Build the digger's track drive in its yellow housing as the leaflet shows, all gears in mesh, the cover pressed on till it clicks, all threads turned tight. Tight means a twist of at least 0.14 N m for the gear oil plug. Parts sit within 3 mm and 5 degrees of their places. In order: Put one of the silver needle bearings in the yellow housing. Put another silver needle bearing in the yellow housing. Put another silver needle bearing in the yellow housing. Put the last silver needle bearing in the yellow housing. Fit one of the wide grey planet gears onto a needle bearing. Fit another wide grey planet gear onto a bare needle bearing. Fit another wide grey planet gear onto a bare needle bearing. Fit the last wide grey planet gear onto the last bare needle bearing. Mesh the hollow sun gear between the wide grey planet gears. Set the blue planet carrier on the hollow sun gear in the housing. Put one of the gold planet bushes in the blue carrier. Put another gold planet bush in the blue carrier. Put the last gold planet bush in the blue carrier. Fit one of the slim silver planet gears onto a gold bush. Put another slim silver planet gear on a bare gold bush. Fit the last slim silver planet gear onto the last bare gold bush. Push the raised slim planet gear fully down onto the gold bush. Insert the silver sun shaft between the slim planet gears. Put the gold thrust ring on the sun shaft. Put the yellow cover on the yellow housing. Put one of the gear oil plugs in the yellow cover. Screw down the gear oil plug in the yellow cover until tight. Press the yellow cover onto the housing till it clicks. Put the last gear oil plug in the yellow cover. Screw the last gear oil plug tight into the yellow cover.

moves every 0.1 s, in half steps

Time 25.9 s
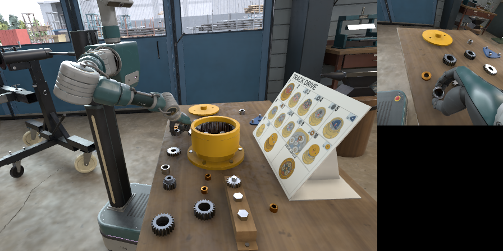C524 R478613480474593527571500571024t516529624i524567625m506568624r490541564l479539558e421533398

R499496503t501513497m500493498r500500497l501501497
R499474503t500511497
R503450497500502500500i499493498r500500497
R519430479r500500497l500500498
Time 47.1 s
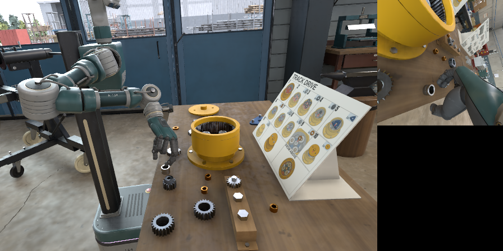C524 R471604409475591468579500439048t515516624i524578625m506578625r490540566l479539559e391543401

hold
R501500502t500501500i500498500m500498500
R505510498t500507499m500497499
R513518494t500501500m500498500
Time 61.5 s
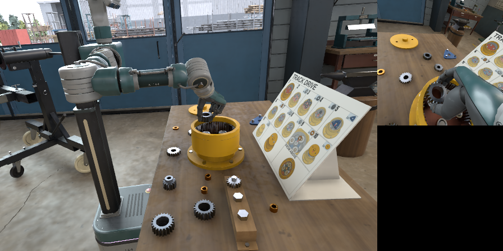C524 R511581442480595523575500566045t515517624i525577625m507578625r490543556l478542551e423533400

R496496502
hold
hold
R497504499
R497512497
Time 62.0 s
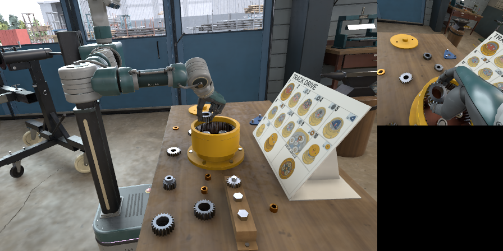C524 R511581442480595523575500566045t515517624i525577625m507578625r490543556l478542551e423533400

R496518495
R496518495499500498500
R497524499
R498530501
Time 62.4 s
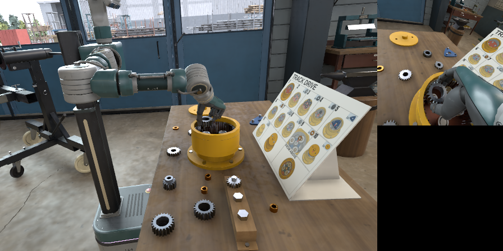C524 R511586440480595523575500566045t515517624i525577625m507578625r490543556l478542551e423534400

R499534503
R499532503
R496526502
R496516502t507545482i496473493
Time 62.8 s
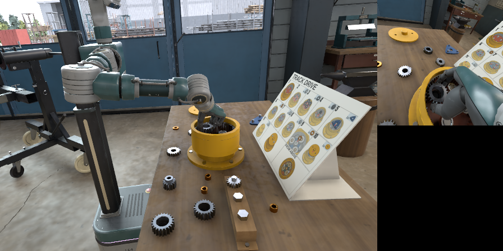C524 R511593440480595523575500566045t515517624i525577625m507578625r490543556l478542551e424534400

R496512502
R498512501
R498508501
hold
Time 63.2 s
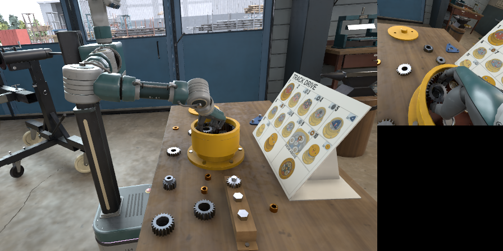C524 R511596440480595523575500566045t516517624i525578625m506577625r490543556l478542551e424534400

hold
hold
R496500502
R496506502t504536489i497479496m500482495
Rt501513498i499493499m500494499
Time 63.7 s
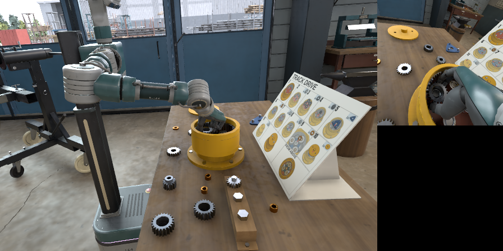C524 R511596440480595523575500566045t516517624i525578626m506578625r490543556l478542551e424534400

Rt500499500i500501500m500501500
Rt500499500i500501500m500501500
Rt500499500i500501500m500502500
Rt501499500i500501500m500502500
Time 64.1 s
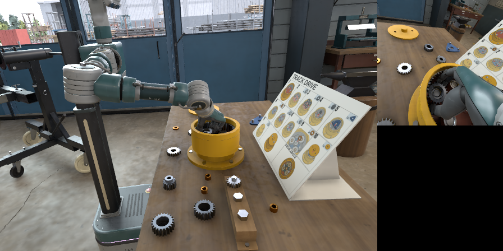C524 R511597440480595523575500566051t516514625i525581626m506580625r490543556l478542551e424534400

Rt500495500i499504500m500505500r500499501l500499501
Rt500493499i499506499m501507499r500499502l500499504
Rt499496500i499503500r500498506l500499503
R499498503t499500500i499499500m500501500r500499504l501499506
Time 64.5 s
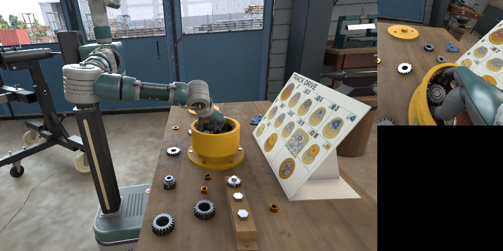C524 R511597440480595523575500566061t516510624i524586625m507587625r490542558l478540554e424534400

Ri499496500m500497500r500497504
Rt499502500m500495501r500498503
R497494503i500498500r500499503l500500502
R496472502t500501500m500498500r500500502
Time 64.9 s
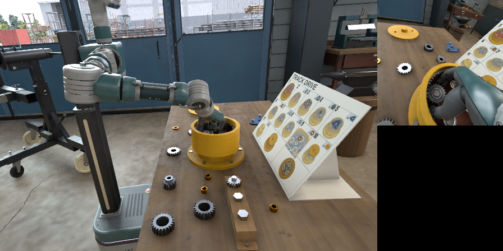C524 R511596440480595523575500566056t515511624i523582625m507583625r490539563l479540559e424534400

R496446502t500497500i500503500m500503500l500499501
R496420502t500492500i500508500m500508500r500501502
R493406494497504499500
R480418465494514496500
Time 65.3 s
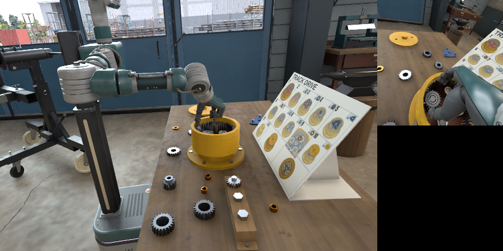C524 R511582440481596522576500565068t515505624i524589626m507589626r490540565l479539560e422534400

R468444433490524493500
R460470413488530492500e427520497
R457486407486532493500
R459496411486532493500
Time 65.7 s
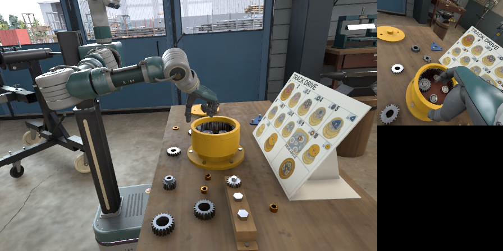C524 R504574423490598518587500549071t515504624i524590625m507590625r490540566l479539560e407537399

R460502415484532494500
R463506416482534495500
R464508418482534495500
R465512419483534496500e448512510
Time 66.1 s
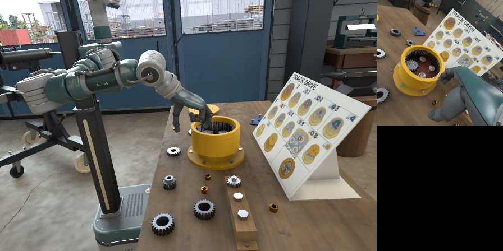C524 R497575404498600507596500526071t515504624i524590625m507590625r490540566l479539560e394539400

R466514421483532496500
R468518422482532499500
R468520422482534499500
R469522424482534499500
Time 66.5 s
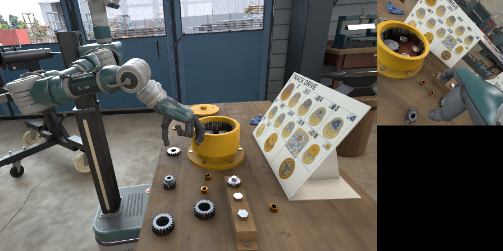C524 R490578387500600496600500503071t515504624i524590625m507590625r490540566l479539560e385539402

R467526425481534502500e475498507
R468530422482534504500e483500505
R470534421482534504500e493502503
R470540421482534504500
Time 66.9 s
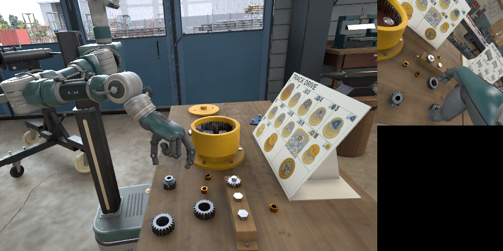C524 R483584370496599484598500479071t515504624i524590625m507590625r490540566l479539560e381539404

R469550424483534505500
R471560430484532507500
R478568440484530507500
R486566458487524506500e521504493
